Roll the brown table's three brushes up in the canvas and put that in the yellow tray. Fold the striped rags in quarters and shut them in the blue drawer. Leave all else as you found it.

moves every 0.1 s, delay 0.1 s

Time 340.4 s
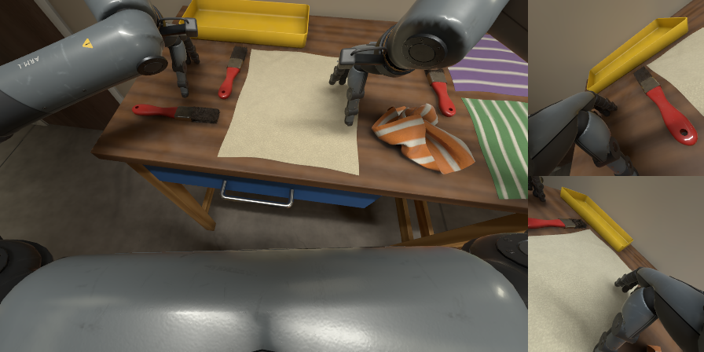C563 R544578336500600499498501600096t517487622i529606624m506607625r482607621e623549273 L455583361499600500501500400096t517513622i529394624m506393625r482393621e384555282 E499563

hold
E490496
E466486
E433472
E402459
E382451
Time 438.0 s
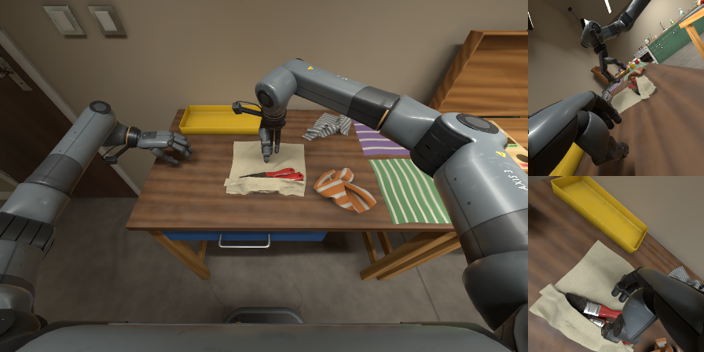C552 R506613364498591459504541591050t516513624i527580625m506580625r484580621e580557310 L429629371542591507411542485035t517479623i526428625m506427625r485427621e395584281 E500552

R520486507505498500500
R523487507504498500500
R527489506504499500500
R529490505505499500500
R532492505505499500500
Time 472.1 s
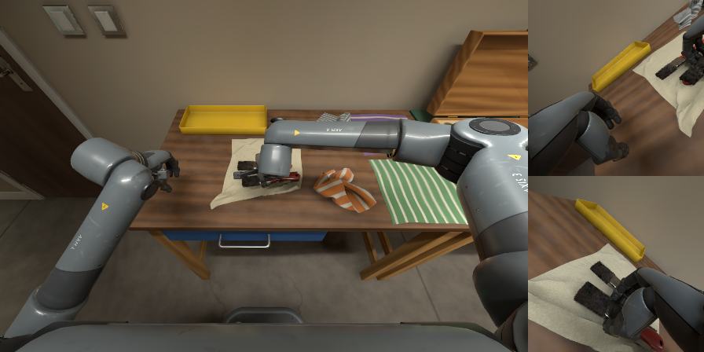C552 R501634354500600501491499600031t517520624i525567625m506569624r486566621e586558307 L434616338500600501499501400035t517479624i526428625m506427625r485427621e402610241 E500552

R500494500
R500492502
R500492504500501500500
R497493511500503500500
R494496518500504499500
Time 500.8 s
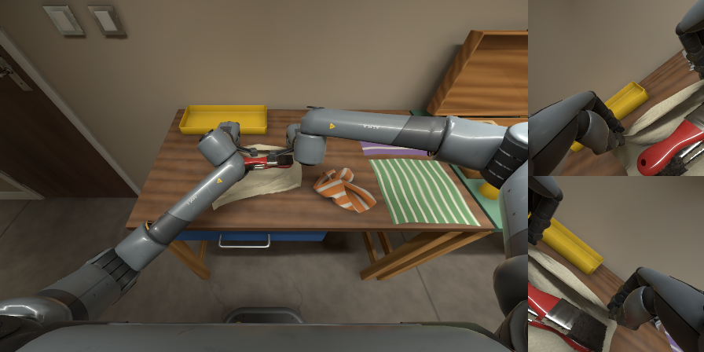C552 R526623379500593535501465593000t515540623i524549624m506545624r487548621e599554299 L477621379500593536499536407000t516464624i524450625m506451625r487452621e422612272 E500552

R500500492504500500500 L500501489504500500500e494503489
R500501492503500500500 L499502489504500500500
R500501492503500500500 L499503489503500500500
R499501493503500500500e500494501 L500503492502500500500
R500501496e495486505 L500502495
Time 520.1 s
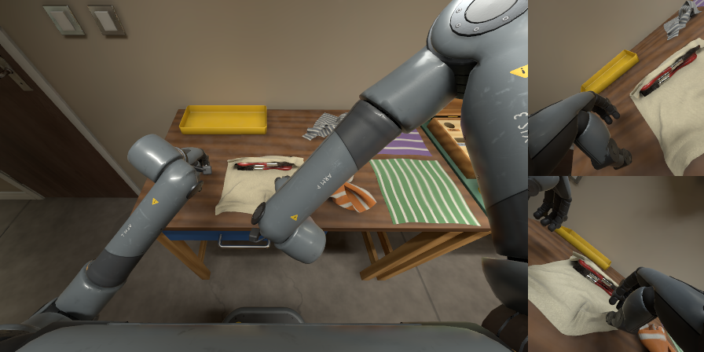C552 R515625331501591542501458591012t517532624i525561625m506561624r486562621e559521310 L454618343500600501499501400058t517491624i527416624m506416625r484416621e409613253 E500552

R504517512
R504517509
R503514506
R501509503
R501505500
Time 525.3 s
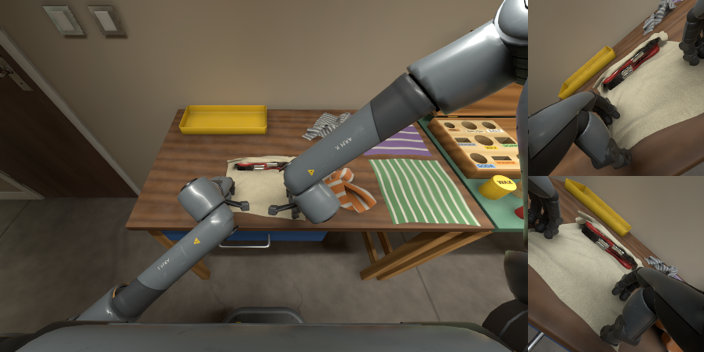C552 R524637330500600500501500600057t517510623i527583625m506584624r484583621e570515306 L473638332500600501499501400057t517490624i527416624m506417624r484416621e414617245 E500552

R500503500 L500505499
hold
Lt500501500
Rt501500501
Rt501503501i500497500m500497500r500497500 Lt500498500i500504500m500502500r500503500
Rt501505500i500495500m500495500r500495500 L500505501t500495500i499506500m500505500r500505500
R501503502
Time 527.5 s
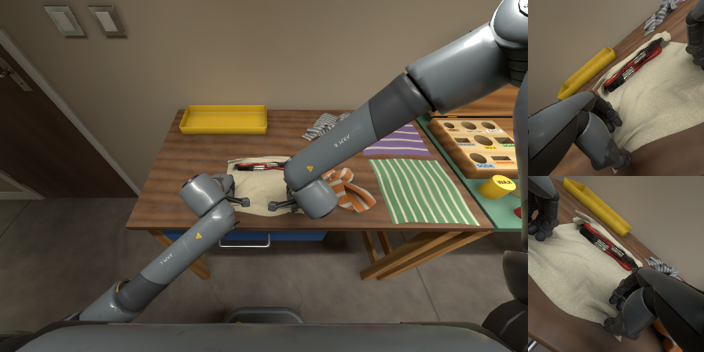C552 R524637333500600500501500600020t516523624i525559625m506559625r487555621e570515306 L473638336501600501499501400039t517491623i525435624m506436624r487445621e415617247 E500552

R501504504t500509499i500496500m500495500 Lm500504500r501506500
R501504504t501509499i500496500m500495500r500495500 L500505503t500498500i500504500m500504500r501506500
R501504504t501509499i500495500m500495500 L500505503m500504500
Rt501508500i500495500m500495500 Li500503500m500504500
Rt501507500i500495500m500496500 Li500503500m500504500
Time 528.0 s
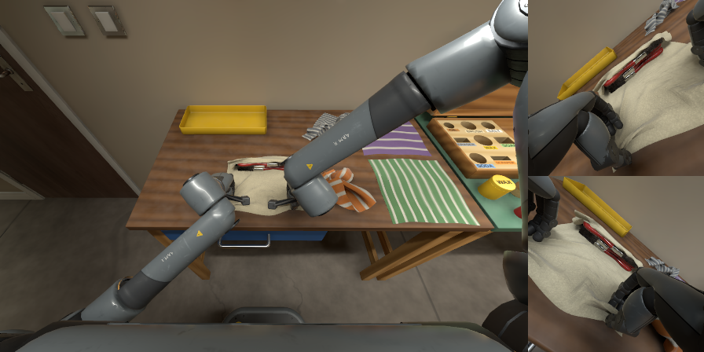C552 R524637334500600500501500600006t516530624i524553625m506551625r487548621e570515306 L473638337501600501499501400033t516491623i525440624m506442624r487452621e415617248 E500552

Rt501507500i500495499m500497500 Li500503500m500504500
Rt501509499 Li500503500m500504500
Rt501510499 Li500503500m500504500
Rt501510499 Li500503500m500504500
Rt501511497i500496499m500498499 Li500503500m500504500
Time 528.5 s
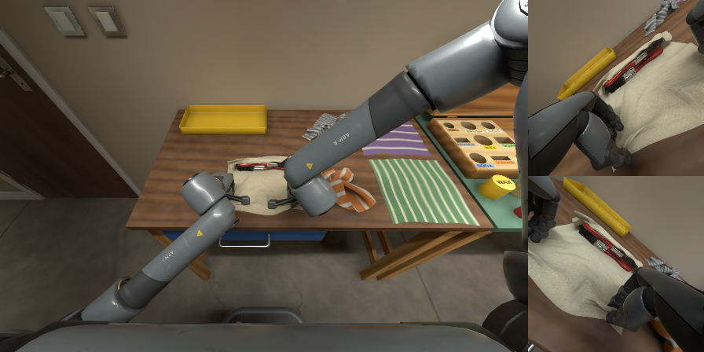C552 R524637334500600500501500600000t516534625i524548624m506548625r487547621e570515306 L473638337501600501499501400028t517491623i524445624m506449624r487452621e415617248 E500552

Rt503522492i499490496m500494497 Li500503500m500504500
Rt504532486i499484492m500491495 Li500503500
Rt505534485i499483492 Li500503500
Li500503500
R501504502 L499504500i500503500
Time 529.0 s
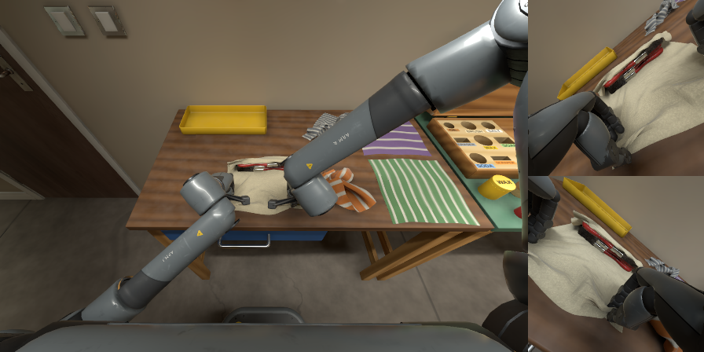C552 R524637334500600500501500600000t516536624i524548624m506548625r487547621e570515306 L473638337501600501499501400023t517490623i524449624m506453624r487452621e415617248 E500552

R501501503 L499501501t501483499i500502499m500501500
R501497504 L499498502t502472496i499507496m500504498
R501492505 L500492504t503464492i499513494m500507496
R501488504 L500487504t502472491i499513494m500507496
R500487504 L500486504
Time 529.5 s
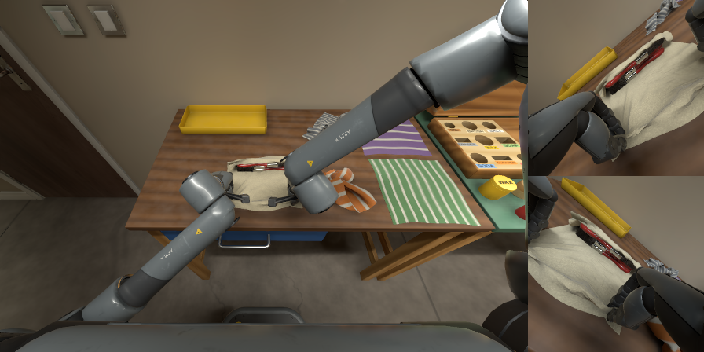C552 R524635335500600500502500600000t516536624i524548624m506548625r487547621e571512304 L473635337500600501499501400000t518469622i523454623m506457622r487452621e416617249 E500552

R500487504 L500487504t502478492i499514493m500504498
R500490504 L501489504t502477492
R500493503 L501493502
L500496501t502476491
hold
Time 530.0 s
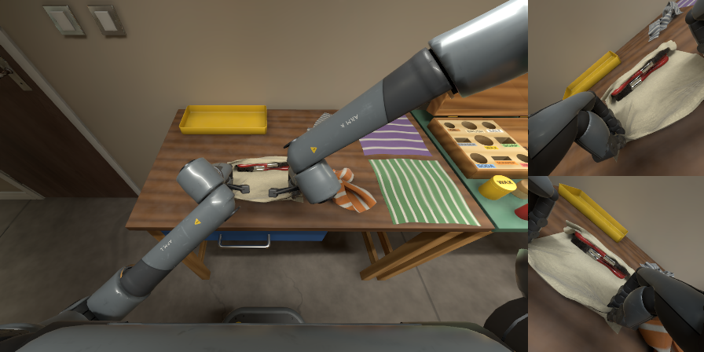C552 R524630337500600500501500600000t516536624i524548624m506548625r487547621e572508302 L473630339500600501499501400000t517468622i523454623m506457623r487452621e417617253 E500552

hold
R500500500
R500499501 L500500501
R501496504 L500497503499500500500
R501493507499500500500 L500492506498500500500
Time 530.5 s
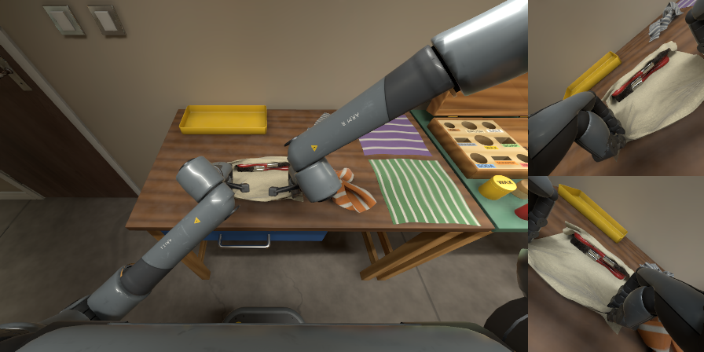C552 R524629338500600500501500600000t516536624i524548624m506548625r487547621e572508301 L473629340500600500499500400000t517468622i523454623m506456623r487452621e417617254 E500552

R501489511498500500500e509496495 L499488510498500500500
R501486514497500500500e516499494 L499486513497500500500
R501485516497500500500e518502494 L500486514497500500500
R501485517497500500500e518504495 L500486515497500500500
R501486517496500500500e518506497 L500486516495500500500
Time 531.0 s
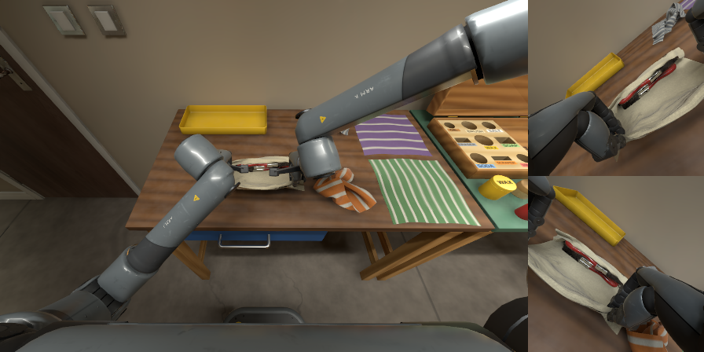C552 R525621345500600495501505600000t516536624i524548624m506548625r487547621e579507298 L472622346500600495499495400000t517468622i523454623m506456623r487452621e420615264 E500552

R500486517495500500500e516508498 L500485516494500500500
R501486517494500500500e511506498 L500485516494500500500
R501486518493500500500 L501487516494500500500
R499487518493500500500 L501488517494500500500
R500490518493500500500 L500490518494500500500
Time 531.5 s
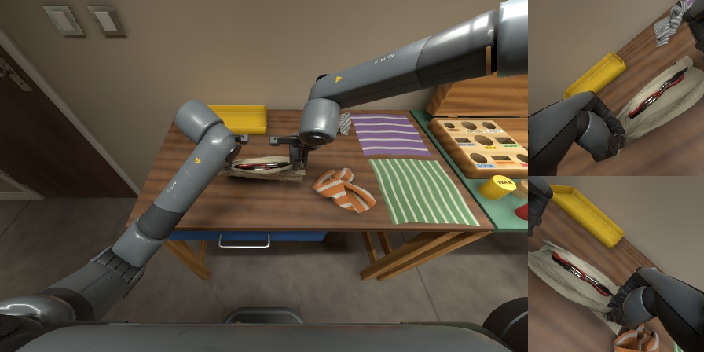C552 R525614354500599483501517599000t516536624i524548624m506548625r487547621e584511298 L473615355500599483499483401000t517468622i523454623m506456623r487452621e426610278 E500552

R500493520493499500500 L500493520494500500500
R500495521494500500500 L500495520493500500500
R500496522494500500500 L500496521493500500500
R500497522493500501500 L500497521493500500500
R500498522493500500500 L500498521494500500500
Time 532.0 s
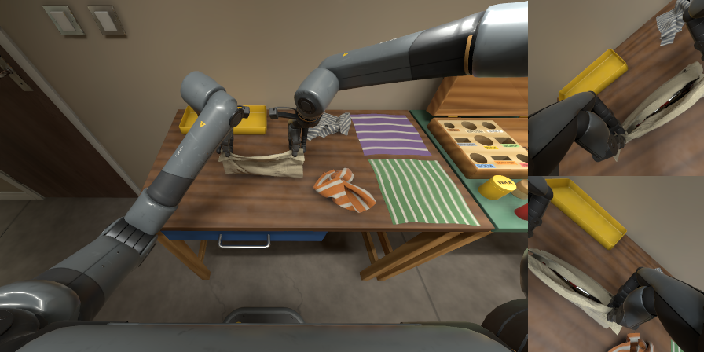C552 R525611366499596471501530596000t516536624i524548624m506548625r487547621e584518302 L473612366500595470499470405000t517468622i523454623m506456623r487452621e431602290 E500552

R500500522493500500500 L501499521494500500500
R500502521494500500500 L501501520494500500500
R500504521494500500500 L500504519494500500500
R500508520494500500500 L500508519494500500500
R499511518494500500500 L500510518494500500500
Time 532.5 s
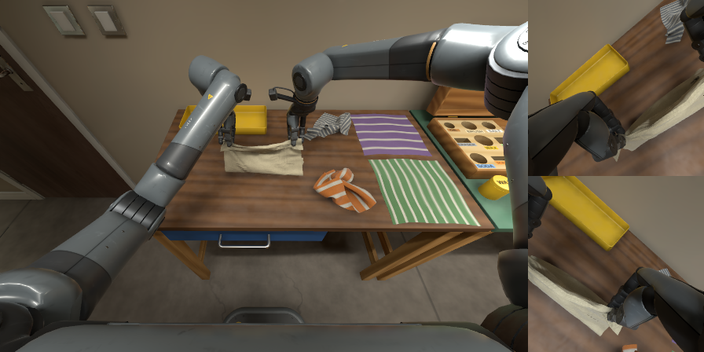C552 R525612377499591458501542591000t516536624i524548624m506548625r487547621e577528309 L473613377500591458499458409000t517467622i523454623m506456623r487452621e437593300 E500552

R500510514495500500500 L500510514495500500500
R500507510497500500500 L500507509497500500500
R500504504 L500503503
R500501500 L500500500
R500499499500501500500
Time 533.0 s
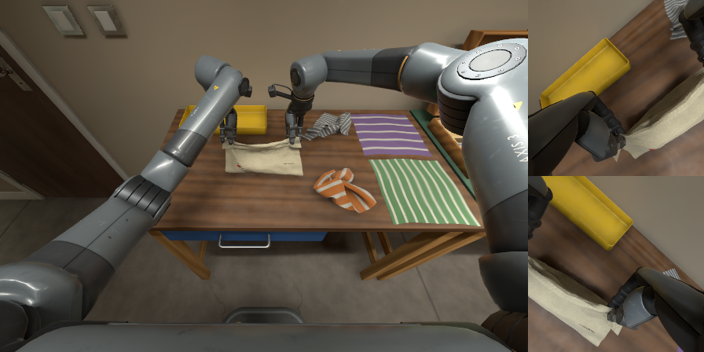C552 R525616381499589454500546589000t516536624i524548624m506548625r487547621e572535312 L473616381500588453499453412000t517467622i523453623m506456623r487452621e440589303 E500552

R500500500
hold
hold
hold
hold
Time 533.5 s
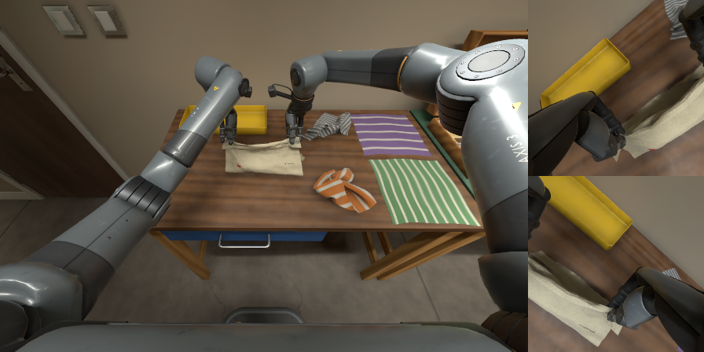C552 R525616381499588453501547588000t516536624i524548624m506548625r487547621e572535312 L473616381500589454499454411000t517467622i523453623m506456623r487452621e439589303 E500552

hold
hold
hold
R500502501 L500502501
R500504502499500500500 L500504503499500500500
R500507504 L500506504
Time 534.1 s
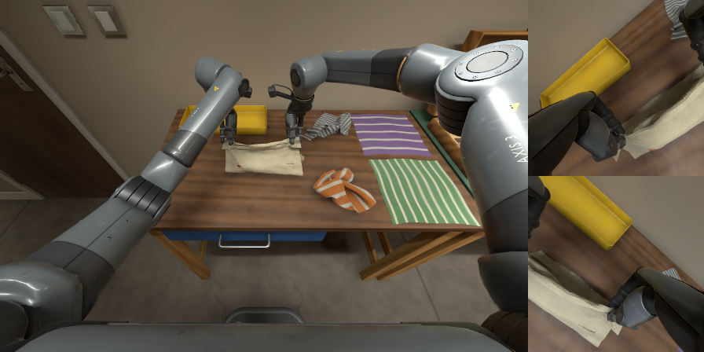C552 R525617382499588453501547588000t516536624i524548624m506548625r487547621e571536312 L473617382500588453499453412000t517467622i523453623m506456623r487452621e440588303 E500552

R500509506499500500500 L500508504499500500500
R500509505499500500500 L501509505499500500500
R500509504 L501508505499500500500
R500509505499500500500 L500508504
R500509505 L500508504499500500500
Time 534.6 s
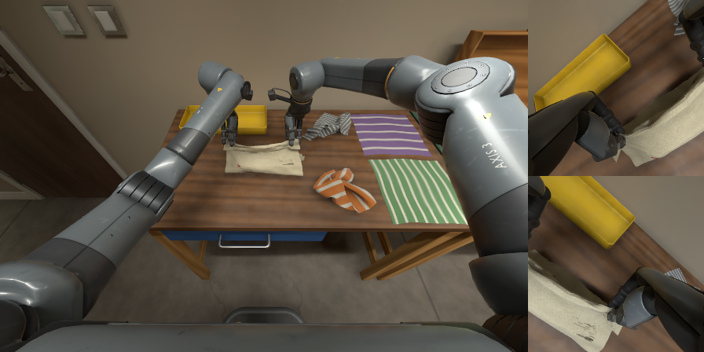C552 R525622385499587451501549587000t516536624i524548624m506548625r487547621e567542313 L473622384500587451499451413000t517467622i523453623m506456623r487452621e442587304 E500552

R500507504499500500500 L500507504
R499505503 L500505503
R500503502
hold
hold
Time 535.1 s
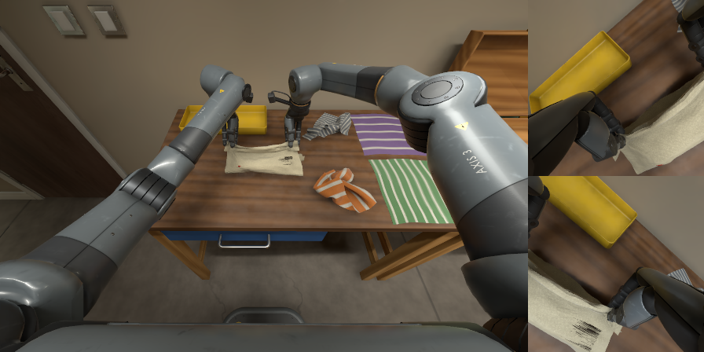C552 R525624386499587450501550587000t516536624i524548624m506548625r487547621e565545314 L473624386500587451499451413000t517467622i523453623m506456623r487452621e443586305 E500552

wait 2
Rt505531486 Lt502478492
Rt503521491i499493496m500499497r499506501 Lt501485496i500505498m500496500r499494501
Rt502500498i501510501m500509499r499515501 Lt500501500i501485502m500483502r499485501
Rt501485500i502521501m500520501r498526502 Lt499512501i502478501m500474502r498477500
Rt501481500i502520500m500522500r498517500 Lt500515502i502477500m500480501r499484499
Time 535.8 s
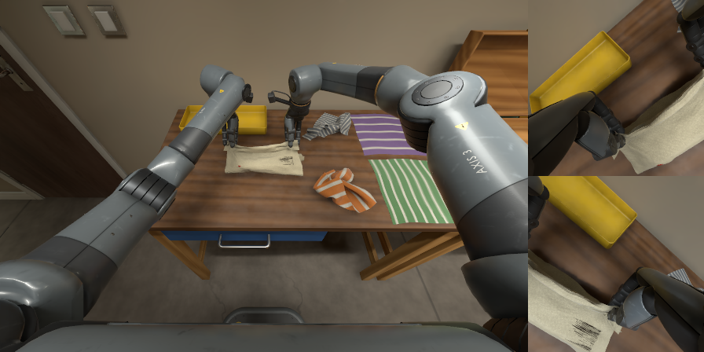C552 R525624386499587450501550587000t516538623i524554625m506554624r487557622e565545314 L473624386500587451499451413003t517466622i524447625m506446624r487443622e443586305 E500552

Ri501515500r499507498 Lm500488500r499493499
Rt500494500i501507500r500504498 Lm500494500r500495499
Rm500502500 Lt500501500
Ri500501500r500503500
hold
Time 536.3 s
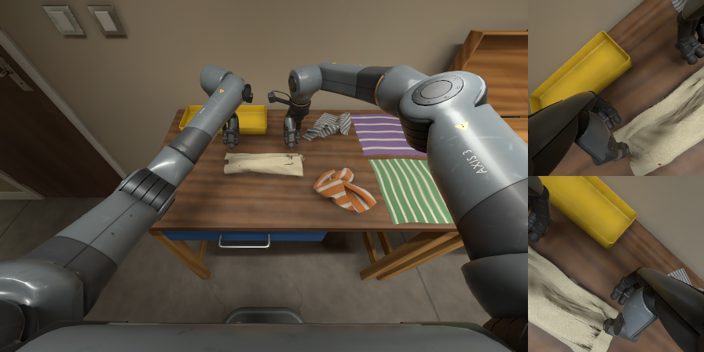C552 R525624386499587450501550587036t517520624i526573625m506573624r485573621e565545314 L473624386500587451499451413036t517480624i526427624m506427625r485427621e443586305 E500552

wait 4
L500500501
R500502503501500500500 L500502504501500500500
R500504507503500500500 L500504508503500500500
R500507511505500500500 L500507511505500500500
R500508513507500500500 L500510513506500500500
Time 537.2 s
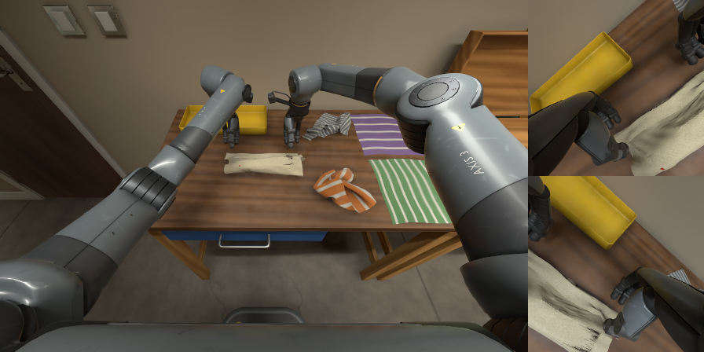C552 R525625389499588453501547588036t517520624i526573625m506573624r485573621e564546314 L473625388500588453499453412036t517480624i526427624m506427625r485427621e443585306 E500552

R500510511507500500500 L500510512507500500500
R500510510507500500500 L500510511507500500500
R500510509507500500500 L500510509507500500500
R500510508507500500500 L501510508508500500500
R500509507507500500500 L500509508508500500500
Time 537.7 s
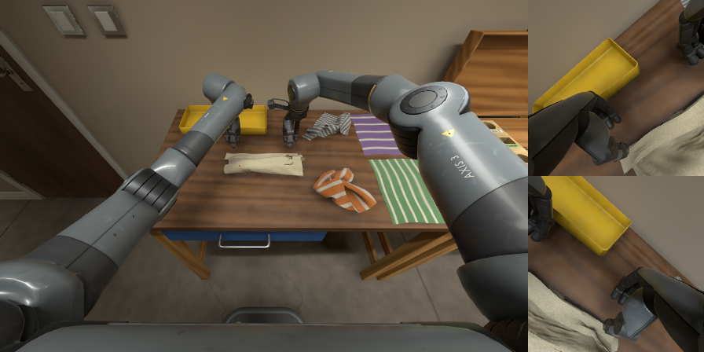C552 R526631395499594465501535594036t517520624i526573625m506573624r485573621e563549314 L473631395499594465499465406036t517480624i526427624m506427625r485427621e443587304 E500552

R500507506507500500500 L500507507507500500500
R500506506507500500500 L500506507507500500500
R500504506507500500500 L500505506507500500500
R500503504506499500500 L499504504505500500500
R499501503504500500500 L500502503504500500500
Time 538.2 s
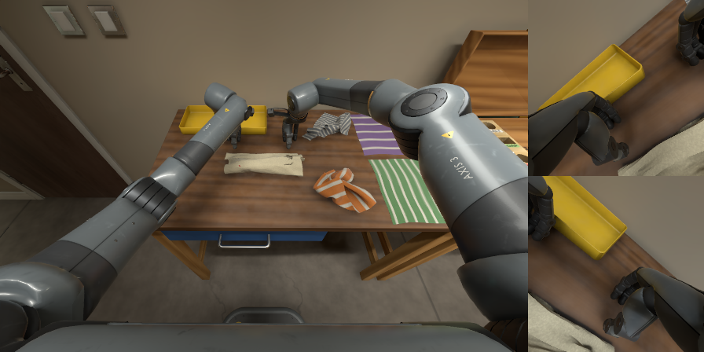C552 R525635399499597477501523597036t517520624i526573625m506573624r485573621e565549314 L473635399499597477499477403036t517480624i526427624m506427625r485427621e442590302 E500552

L500500502
R500500500
hold
hold
R501494500501499500500 L500491499501500500500t500502500i500498500m500497500r500497500
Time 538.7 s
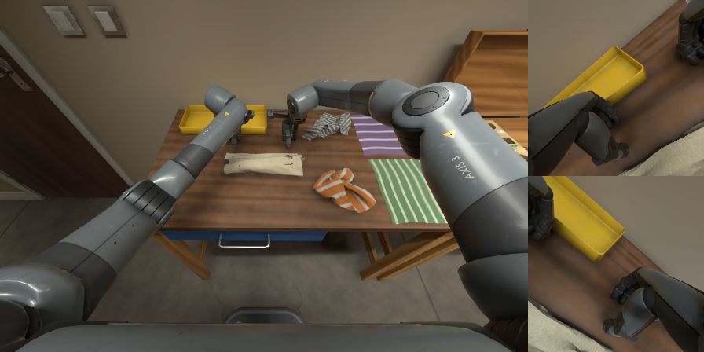C552 R526635399500598479501521598036t517520624i526573625m506573624r485573621e565549314 L473635400499598480499480402036t517480624i526427624m506427625r485427621e442591302 E500552

R503488500502498500500 L501481499t500508500i501492500m500492500r499492500
R506481499504498500500e511480498 L503475497502500500500
R508479498505497500500e512477498 L506474495503500500500
R510481499505497500500 L510479490504500500500
R510487499505497500500 L514485485505500500500
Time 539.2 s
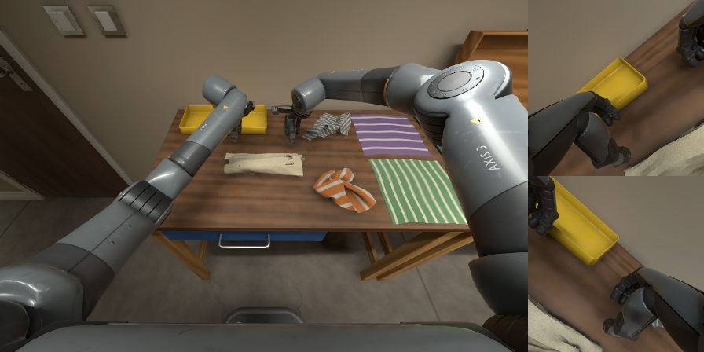C552 R529626400501599486497514599036t517520624i526573625m506573624r485573621e571539313 L476624398499599485499485401051t517487624i527419624m506419625r484419621e439592301 E500552

R512491499505495501500 L518490479505500500500e494514489
R513493498506493501500 L521492474504500500500
R515495497506493502500 L522495472504500500500
R517496496506493502500 L522497472504500500500
R519496495507493502500 L523500471504500500500
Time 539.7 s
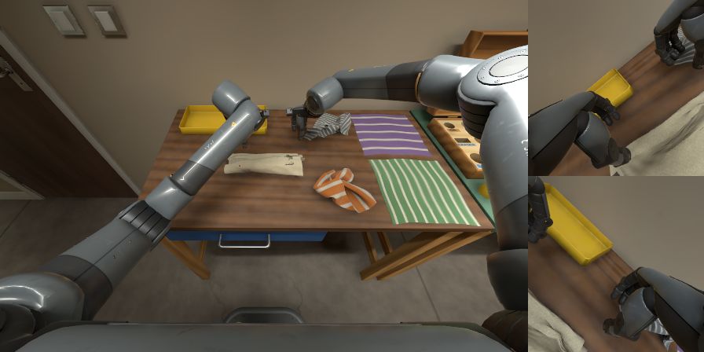C552 R536623399499600498485502599036t517520624i526573625m506573624r485573621e582535309 L487620384500600494499494400052t517487624i527419624m506419625r484419621e438601293 E500552

R520497495507493501500 L523503470503500500500
R522497494506494501500 L520505472503500500500
R523498493506493502500 L517506476503500500500
R524499493507493502500 L511509484502500500500
R523501493506493502500 L506511492
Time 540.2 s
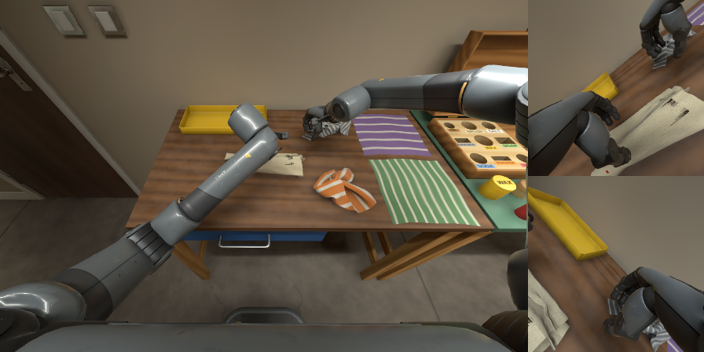C552 R548621396496599511473488595036t517520624i526573625m506573624r485573621e596535301 L496623371500600500499500400052t517487624i527419624m506419625r484419621e439608285 E500552

R513502493504494502500e529527481 L503511497
R514500496503497501500e529539479 L501509499e500502498
R515498500503500500500e519529484 L500506500e497500499
R509498501e508512493 L499502500
Re501503499
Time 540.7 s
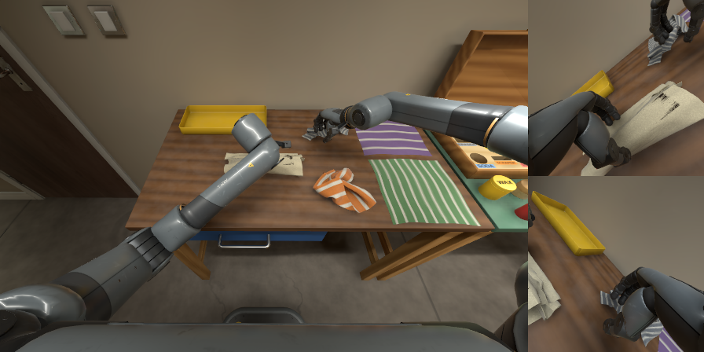C552 R555621394494598517468482593036t517520624i526573625m506573624r485573621e607548293 L497627370500600500499500400052t517487624i527419624m506419625r484419621e438609284 E500552

R499499500
hold
hold
R498500500
R495500500e499504501 Le501500500
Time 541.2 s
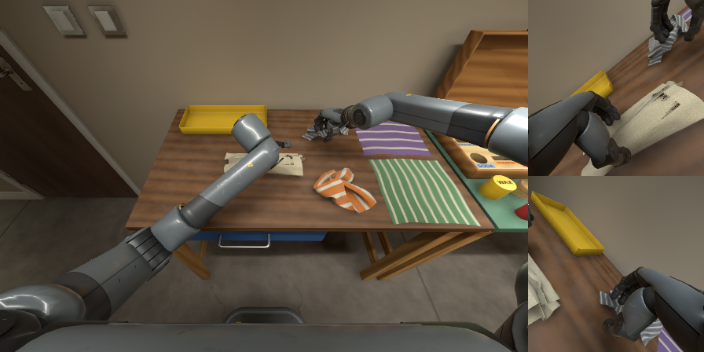C552 R555621394494598517468482593036t517520624i526573625m506573624r485573621e607548293 L497626370500600500499500400052t517487624i527419624m506419625r484419621e438609284 E500552

Re500504500
hold
R500500499
hold
L500501499
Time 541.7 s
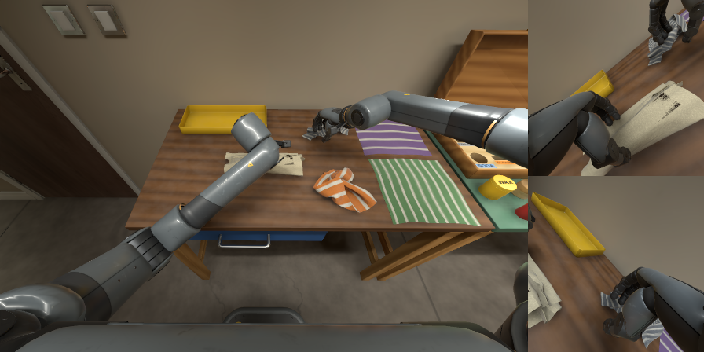C552 R554621394494598517468482593036t517520624i526573625m506573624r485573621e607549293 L497626370500600500499500400052t517487624i527419624m506419625r484419621e438609284 E500552

L500505500
L500509501
L500513501
L500514501
L500513501
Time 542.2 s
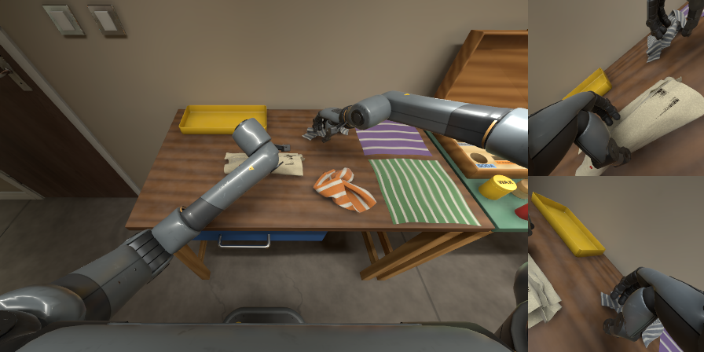C552 R554621394494598517468482593036t517520624i526573625m506573624r485573621e607549293 L497632370500600500499500400052t517487624i527419624m506419625r484419621e438610283 E500552

L500511501
L500508501
L500505500
hold
hold
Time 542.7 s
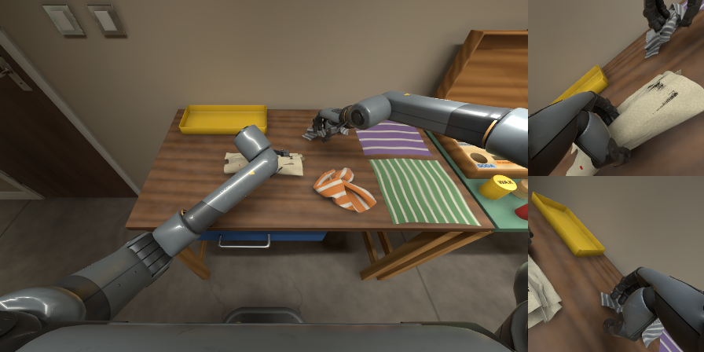C552 R554621394494598517468482593036t517520624i526573625m506573624r485573621e607549293 L497635370500600500499500400052t517487624i527419624m506419625r484419621e438610282 E500552

hold
hold
hold
Lt500505500i500495500m500494500r500494500
Lt500511500i501489500m500489500r499489501
